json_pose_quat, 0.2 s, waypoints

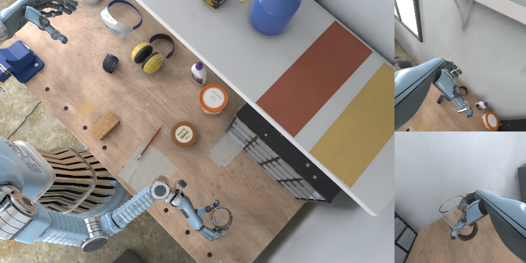R 416 -627 89, 79 -44 -43, -48 -88 2, 79, tips 16 42 129, 25 137 128, 6 138 127, -11 136 123, -27 134 106. L 499 48 518, 43 -71 -56, -65 -67 35, 108, tips 16 -23 126, 25 -155 127, 7 -155 127, -11 -156 122, -28 -156 103. Camera 424 -492 1244, 14 12 -98, 70 -72 1
{"right": {"position": [0.416, -0.627, 0.089], "rotation": [0.140, 0.821, -0.206, 0.514], "gripper": 0.079, "thumb": [0.016, 0.042, 0.129], "index": [0.025, 0.137, 0.128], "middle": [0.006, 0.138, 0.127], "ring": [-0.011, 0.136, 0.123], "little": [-0.027, 0.134, 0.106]}, "left": {"position": [0.499, 0.048, 0.518], "rotation": [0.313, 0.845, -0.255, 0.350], "gripper": 0.108, "thumb": [0.016, -0.023, 0.126], "index": [0.025, -0.155, 0.127], "middle": [0.007, -0.155, 0.127], "ring": [-0.011, -0.156, 0.122], "little": [-0.028, -0.156, 0.103]}}

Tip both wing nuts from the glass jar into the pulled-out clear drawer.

{"right": {"position": [0.421, -0.621, 0.123], "rotation": [0.159, 0.848, -0.174, 0.475], "gripper": 0.064, "thumb": [0.017, 0.066, 0.128], "index": [0.024, 0.114, 0.128], "middle": [0.006, 0.124, 0.126], "ring": [-0.011, 0.131, 0.123]}}
